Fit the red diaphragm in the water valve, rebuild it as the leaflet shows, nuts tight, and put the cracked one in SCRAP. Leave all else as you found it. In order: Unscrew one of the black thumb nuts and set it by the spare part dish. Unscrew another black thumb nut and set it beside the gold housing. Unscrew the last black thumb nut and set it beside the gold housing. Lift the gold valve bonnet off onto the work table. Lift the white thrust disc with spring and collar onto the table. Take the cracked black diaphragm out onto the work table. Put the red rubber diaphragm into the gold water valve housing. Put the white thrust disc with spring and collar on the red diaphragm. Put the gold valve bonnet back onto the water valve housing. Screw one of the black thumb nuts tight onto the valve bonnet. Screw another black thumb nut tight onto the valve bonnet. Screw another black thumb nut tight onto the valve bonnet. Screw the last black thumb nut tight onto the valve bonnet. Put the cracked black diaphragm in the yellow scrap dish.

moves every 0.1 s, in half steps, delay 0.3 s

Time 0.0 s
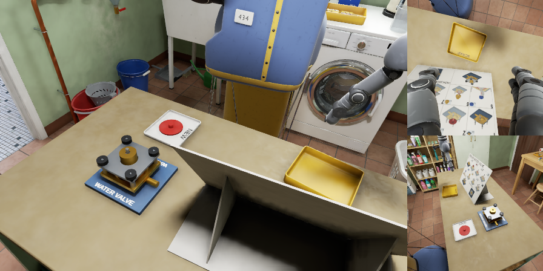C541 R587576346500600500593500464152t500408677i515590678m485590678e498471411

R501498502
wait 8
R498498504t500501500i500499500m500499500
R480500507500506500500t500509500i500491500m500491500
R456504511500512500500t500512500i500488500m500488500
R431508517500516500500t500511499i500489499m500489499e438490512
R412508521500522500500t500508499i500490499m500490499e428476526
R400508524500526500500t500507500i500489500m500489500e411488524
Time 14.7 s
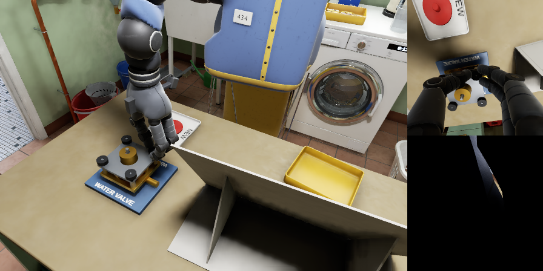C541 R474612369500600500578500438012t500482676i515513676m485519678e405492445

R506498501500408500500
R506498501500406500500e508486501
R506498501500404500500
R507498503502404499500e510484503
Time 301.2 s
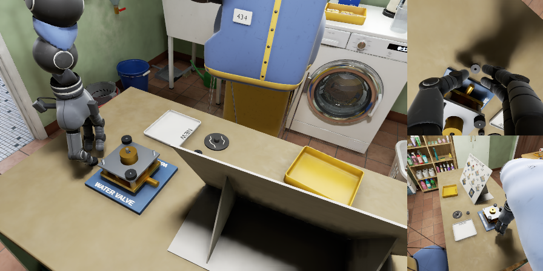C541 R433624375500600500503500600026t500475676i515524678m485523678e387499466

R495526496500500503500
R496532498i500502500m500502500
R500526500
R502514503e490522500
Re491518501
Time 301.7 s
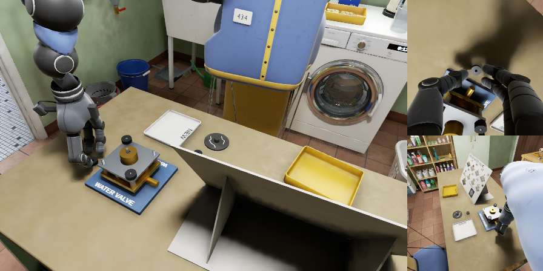C541 R432627375500600500502500600030t500473676i515525678m485525678e387501465

hold
hold
Rt500503500i500496500m500496500
Rt500511500i500488500m500488500
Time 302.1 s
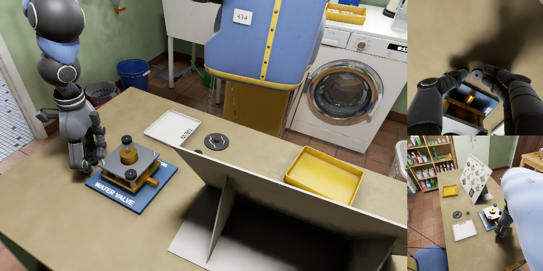C541 R432631375499600500502500600031t500472676i515526678m485526678e385504464

Ri500488500
Rt500501500i500498500m500499500
R503498500t500504498i500497498m500497498
Rt500509496i500494497m500494497
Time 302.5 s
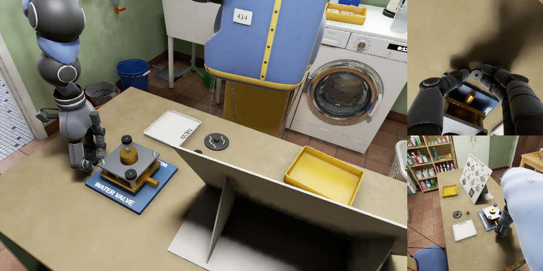C541 R432631375499600500502500600019t500478676i515520678m485520678e385504464

R503494500500496500500t500511496i500492497m500492497
R503474500500478500500i500492497
R503450500500456500500m500492497
R504424502500432500500e511454519
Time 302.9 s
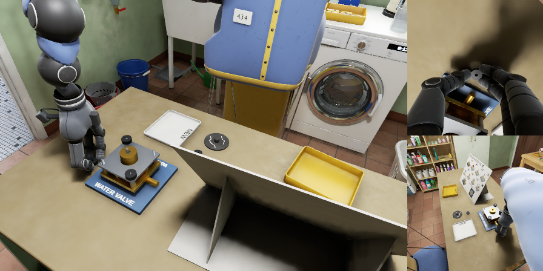C541 R432631374499600500502500600015t500480676i515518678m485518677e386504464

R504408499500414500500e518442522
R510408493500406500500e523442515
R515420487500406500500e528448505
R532438472502402499500e539452482
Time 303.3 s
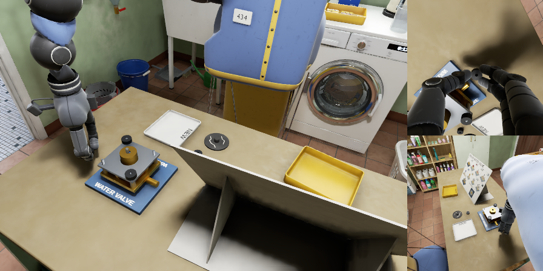C541 R432619374499600500463500593014t500481676i515518678m485518677e387498467

R551460454502398499500e551460454
R560480446500406500500e549478441
R556492451500424500500e528510443
R540506467500448500500e510526456
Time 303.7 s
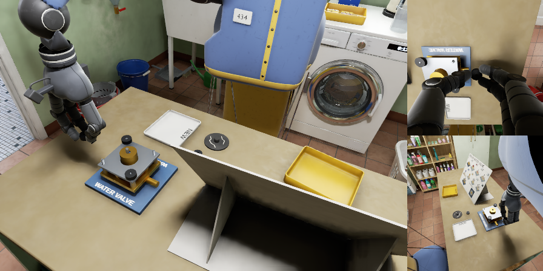C541 R437604370500600499411500545014t500481676i515518678m485518677e394485468

R523522484500472500500e502524472
R511522495497490500500e498516487
R504512499e497512495
Re496508498
